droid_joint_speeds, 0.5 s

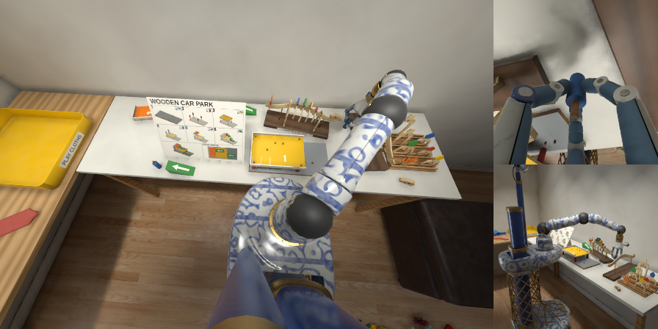R joints 36 69 3 45 2 71 109, 578 -337 85, -2 11 -99, -82 -57 -5, 17, tips 0 -15 146, 14 9 146, -15 9 146. Torso joints 524. Base. Camera -1 155 784, 40 3 -92, 7 -100 0

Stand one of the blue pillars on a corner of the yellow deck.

[-0.05, -0.53, -0.01, 0.41, 0.02, 0.12, 0.00, 0.85, 0.000, 0.000, 0.000, 0.000, 0.000, 0.000, 0.000, 0.000, 0.000, 0.000, 0.000, 0.000, 0.000]
